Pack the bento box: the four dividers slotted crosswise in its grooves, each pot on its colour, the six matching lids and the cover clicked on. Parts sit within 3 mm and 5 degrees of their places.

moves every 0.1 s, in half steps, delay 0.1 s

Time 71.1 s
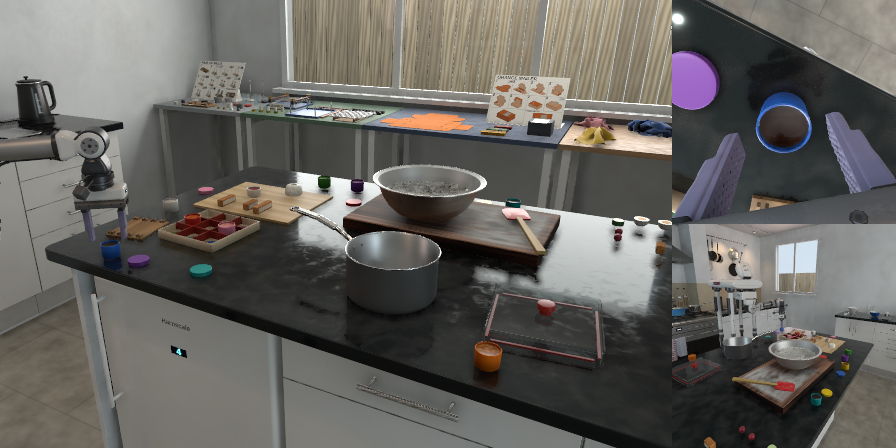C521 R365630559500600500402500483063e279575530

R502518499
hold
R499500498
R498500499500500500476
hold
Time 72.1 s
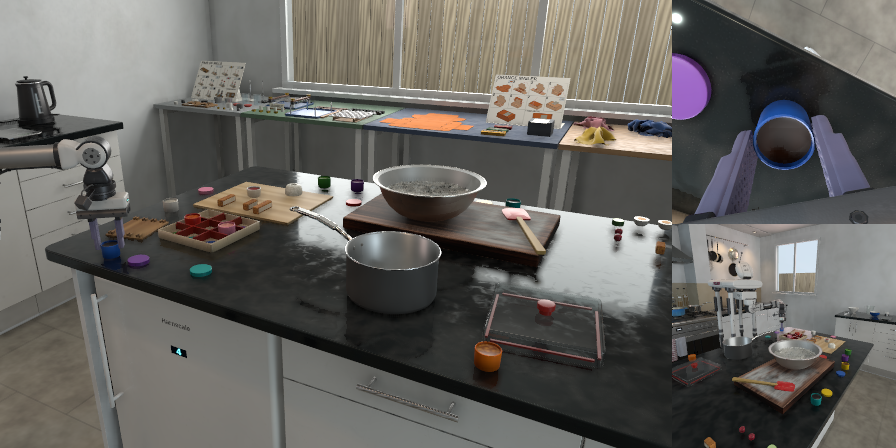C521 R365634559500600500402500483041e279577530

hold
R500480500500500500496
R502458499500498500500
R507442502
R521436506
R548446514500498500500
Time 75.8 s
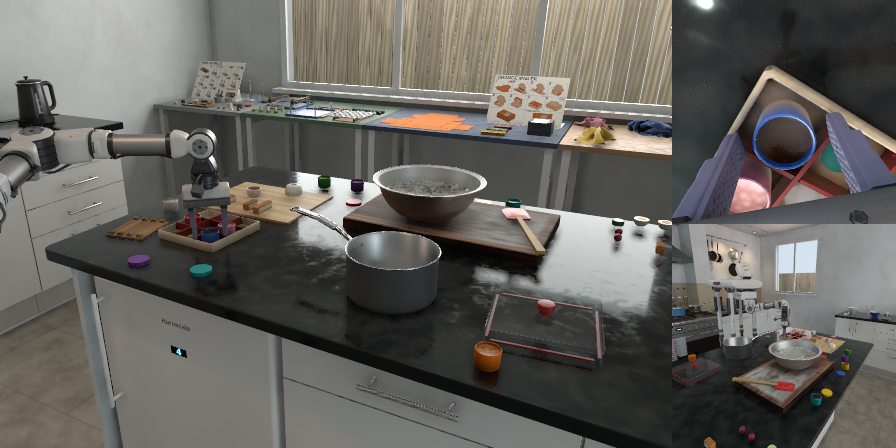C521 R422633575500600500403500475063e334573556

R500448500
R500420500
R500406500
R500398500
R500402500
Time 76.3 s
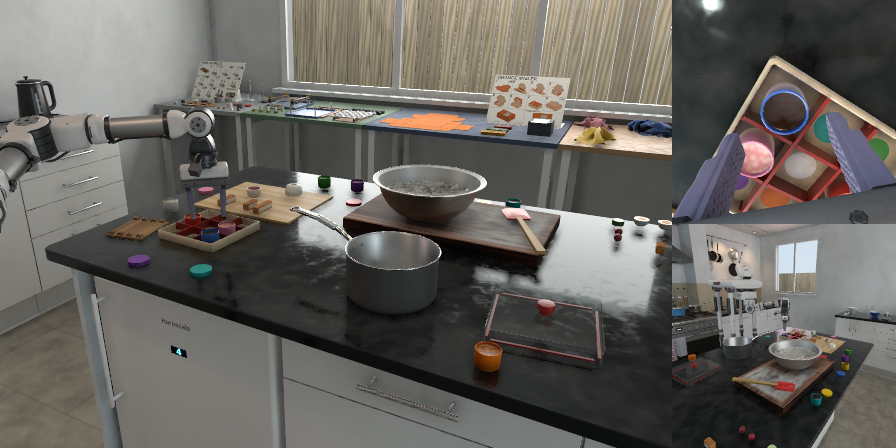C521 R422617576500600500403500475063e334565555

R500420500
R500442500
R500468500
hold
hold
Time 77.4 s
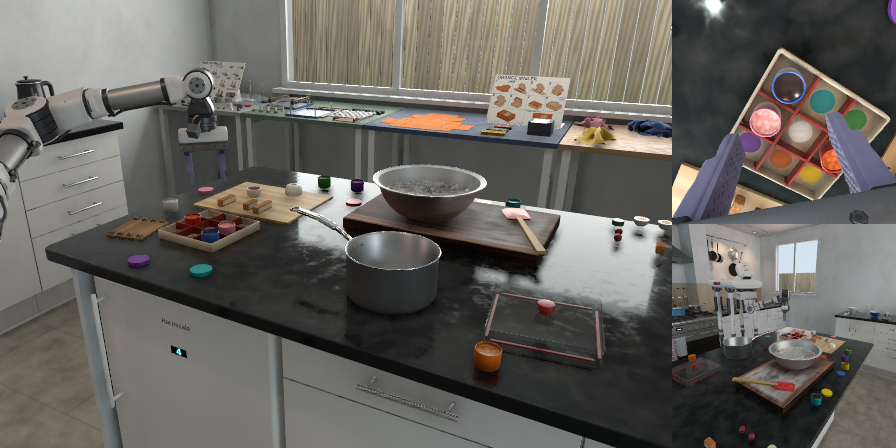C521 R425598575500600500403500476063e338556553

B539504453
B547505443
B553505435
B557505430
B559504428
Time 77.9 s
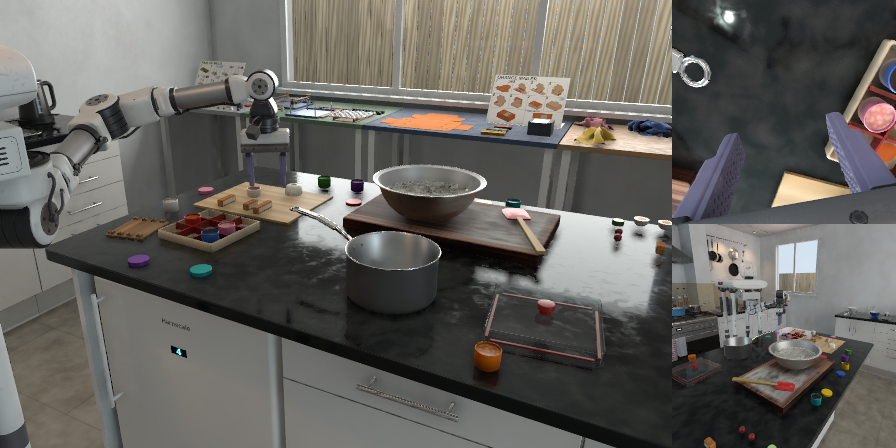C521 R466598571500600500400500496063e372556566

B557504430
B553504435
B547504442
B539504452
B529503464
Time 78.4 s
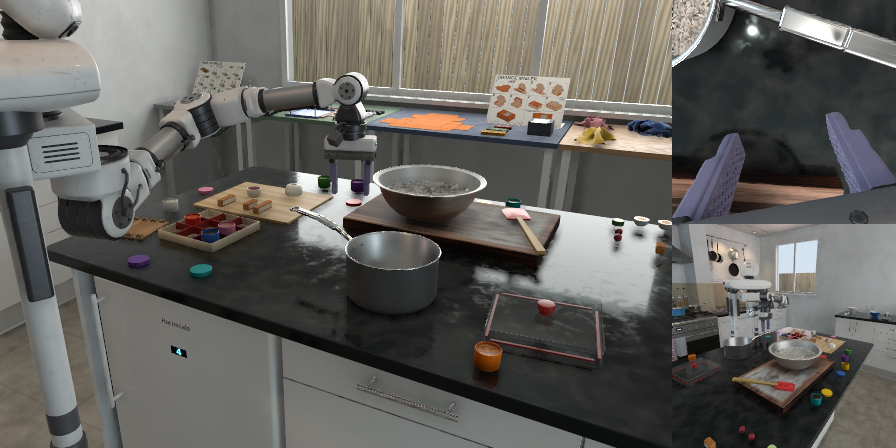C521 R513598555500600500402500521063e422556573

B517502478
B506501491
hold
hold
hold
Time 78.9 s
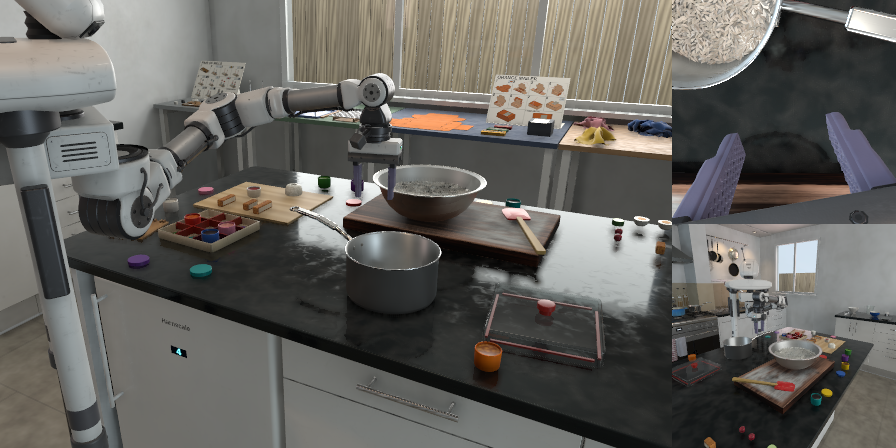C521 R523598549500600500404500526063e437556572

hold
hold
hold
R509500476
R521500452
R530500426500502500500
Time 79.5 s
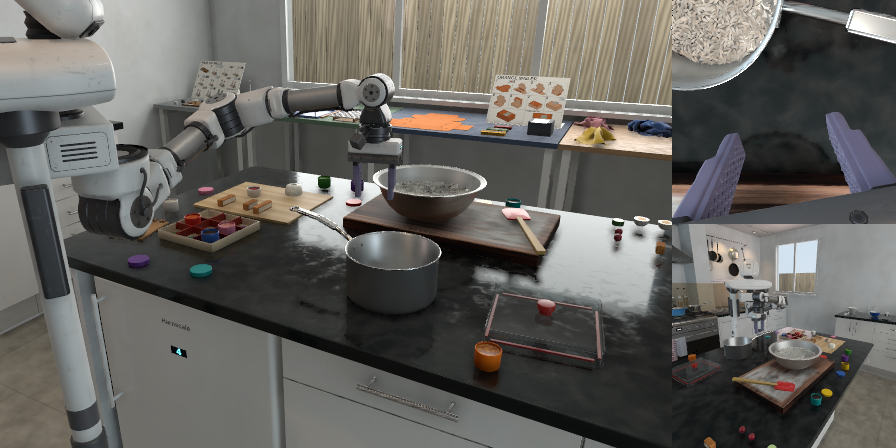C521 R524598547500600500403500526063e438556571

R536500412
R540502404500502500500
R539506402500502500500
R539508402500502500500
R539508402500502500500
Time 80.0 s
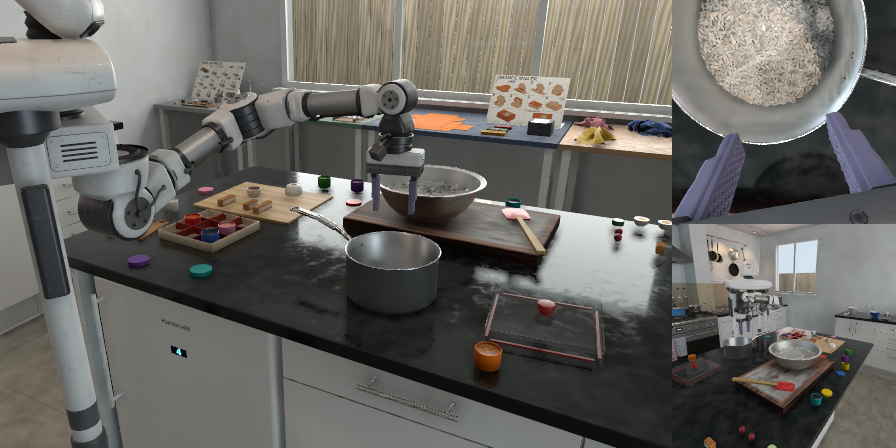C521 R533599524500600500404500528063e452555562

R541510402500504500500
R541512402
R539512402
R539512402499502498500
R540514404
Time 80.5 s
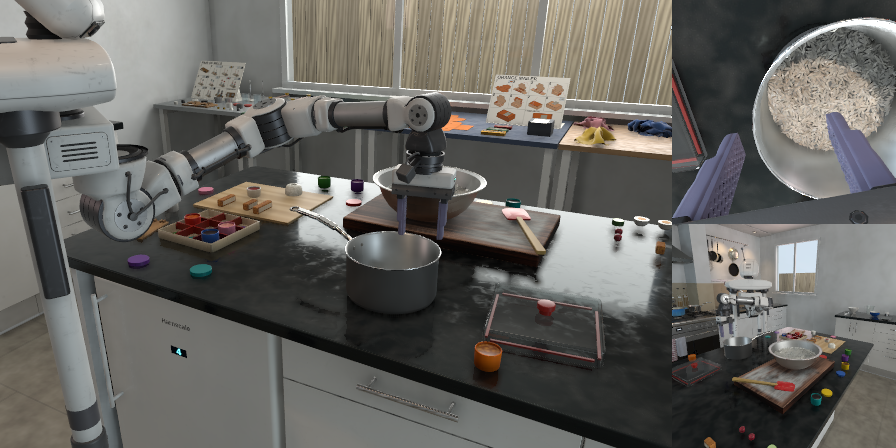C521 R544601498499600500405499530063e469556546

R540520404500504500500
R538528405
R536534407
R537540409499502498500
R535542410
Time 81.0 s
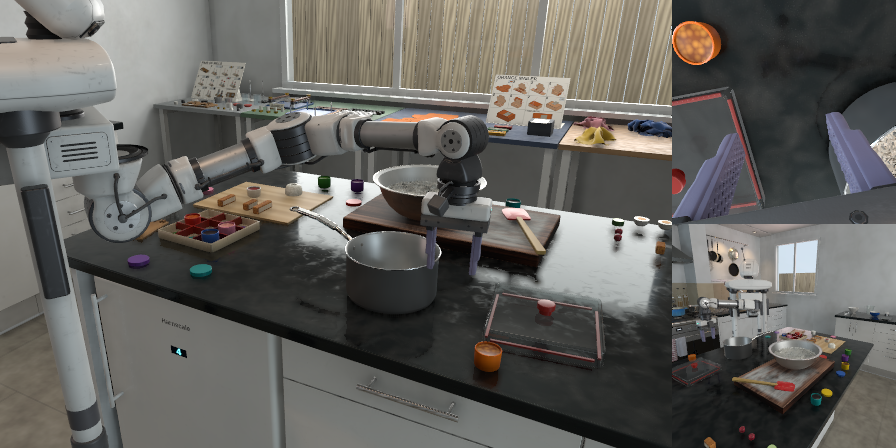C521 R554608472499600500405499532063e482560525

R536544414500502500500
R534542419500502500500
R527536431
R520526450
R511512474
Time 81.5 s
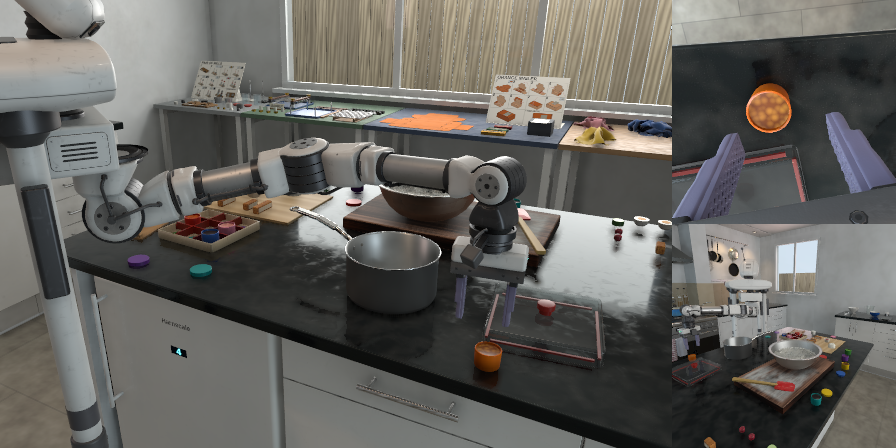C521 R563618449499600500406499534063e490568501

hold
R502500499
hold
hold
R504516511
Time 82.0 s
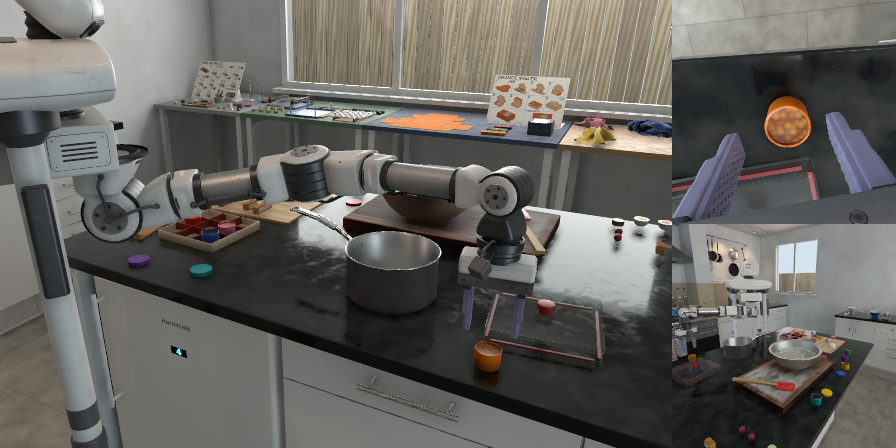C521 R565620446500600500406500534063e490569497

R508534520
R508546519
R506548513
R502544508
R501534502
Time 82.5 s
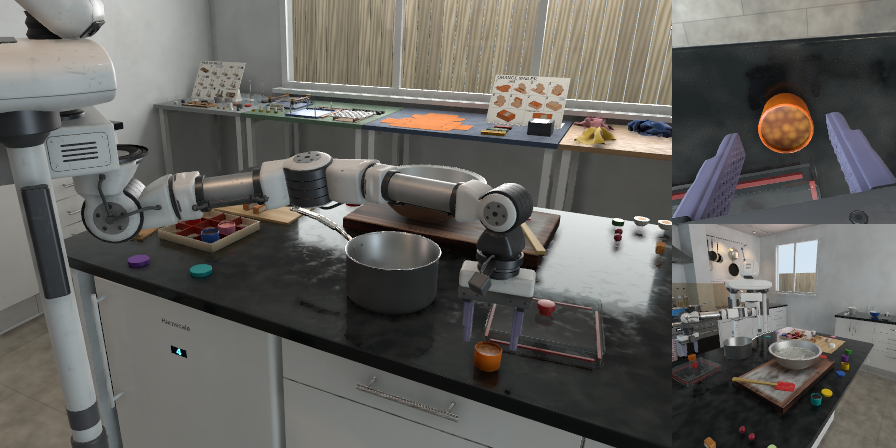C521 R566629449500600500406500534063e491573499

R499518498
hold
R500500500
R500500500500500500476
R500500500
hold
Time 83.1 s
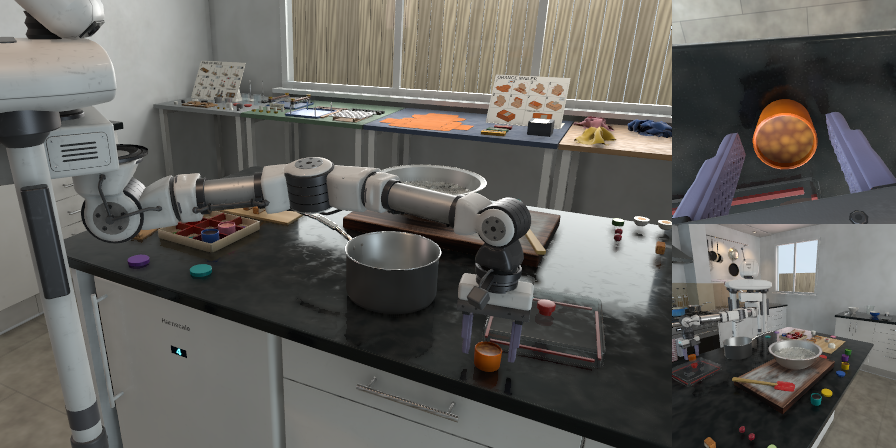C521 R566634450500600500406500534063e491576500

hold
hold
hold
hold
R500500500500500500495
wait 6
R500482500
R500462500
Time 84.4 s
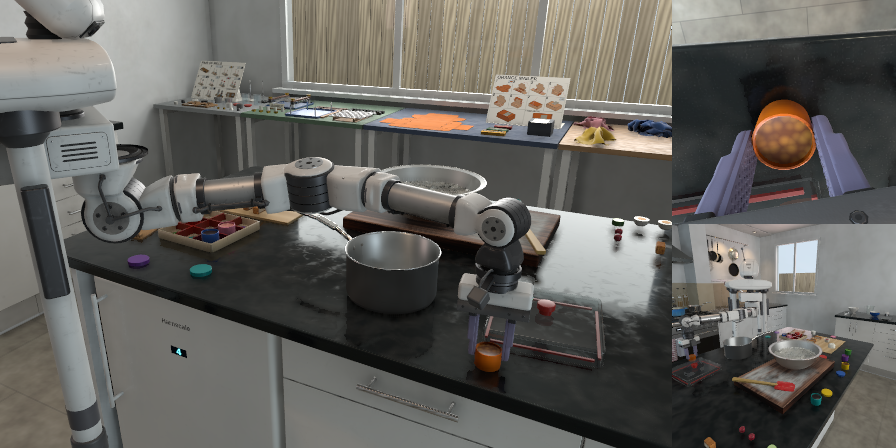C521 R566634450500600500406500534042e491576500

R500436500
R500420500
R500406500
R500402500
R500402500
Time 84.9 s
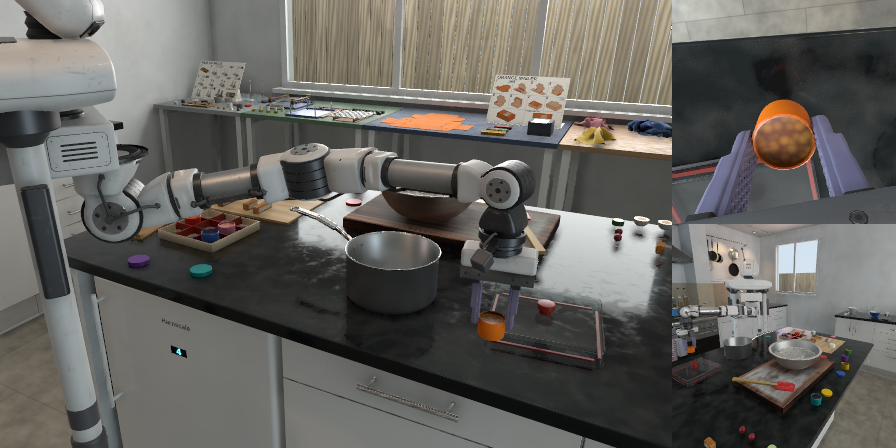C521 R566616450500600500406500534042e490567497

R500408500
R500424500
R498444501
R501472502
R500492500
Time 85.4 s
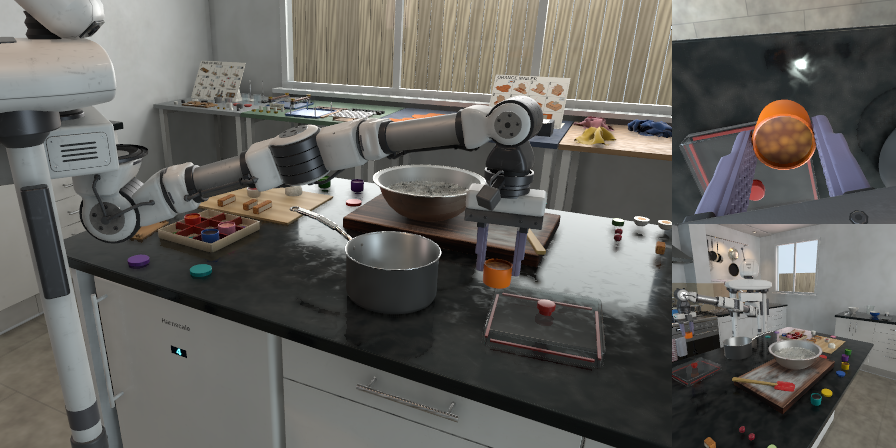C521 R566593449500600500406500534042e487558487

hold
hold
hold
hold
B499501502
B498503503
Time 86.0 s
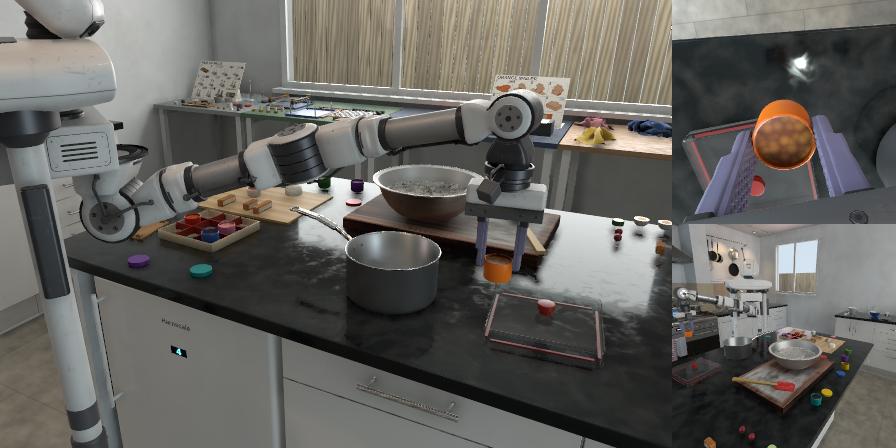C521 R566593450500600500406500534042e487558487

B498504504
B498505504
B497506505
B496506506
B496507507
